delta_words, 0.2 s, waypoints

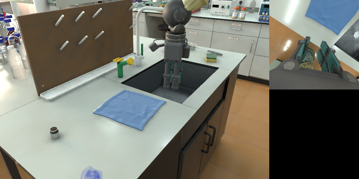R 128 339 684, 0 100 0, 33 0 94, 36. Camera 1328, -1 48 88, 100 2 0

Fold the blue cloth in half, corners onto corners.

R left 2 down 9 away 54 cw 4 open 1
